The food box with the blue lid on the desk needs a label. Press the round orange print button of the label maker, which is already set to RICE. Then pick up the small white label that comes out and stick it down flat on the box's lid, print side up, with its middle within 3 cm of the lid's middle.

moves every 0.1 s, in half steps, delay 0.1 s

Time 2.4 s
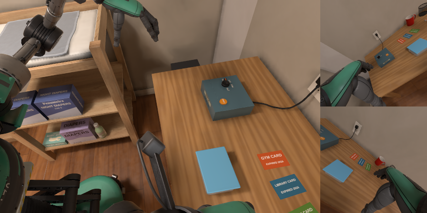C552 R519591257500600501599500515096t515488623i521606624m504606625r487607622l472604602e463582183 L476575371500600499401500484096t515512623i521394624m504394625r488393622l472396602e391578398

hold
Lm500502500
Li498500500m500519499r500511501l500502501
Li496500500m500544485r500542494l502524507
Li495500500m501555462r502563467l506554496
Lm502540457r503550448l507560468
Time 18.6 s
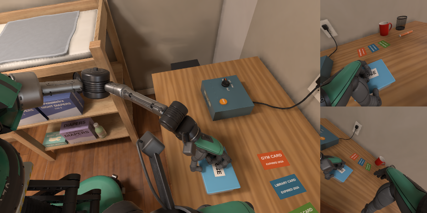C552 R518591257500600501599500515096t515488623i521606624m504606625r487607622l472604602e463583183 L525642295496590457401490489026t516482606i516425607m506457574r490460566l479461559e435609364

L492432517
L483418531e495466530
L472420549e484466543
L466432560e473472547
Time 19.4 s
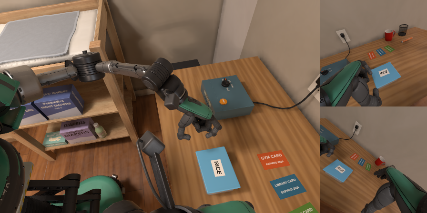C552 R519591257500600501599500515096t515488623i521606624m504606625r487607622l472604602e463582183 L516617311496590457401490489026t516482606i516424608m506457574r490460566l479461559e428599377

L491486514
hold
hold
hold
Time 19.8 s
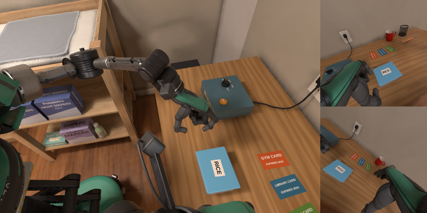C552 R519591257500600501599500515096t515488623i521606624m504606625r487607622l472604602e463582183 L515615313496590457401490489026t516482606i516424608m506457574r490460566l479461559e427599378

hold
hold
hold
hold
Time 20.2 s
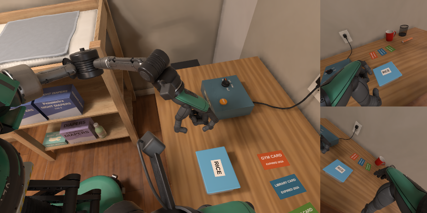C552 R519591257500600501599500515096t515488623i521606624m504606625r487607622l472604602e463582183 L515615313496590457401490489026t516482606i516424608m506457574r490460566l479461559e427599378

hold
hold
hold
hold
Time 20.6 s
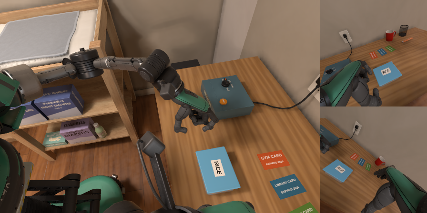C552 R519591257500600501599500515096t515488623i521606624m504606625r487607622l472604602e463582183 L515615313496590457401490489026t516482606i516424608m506457574r490460566l479461559e427599378

done
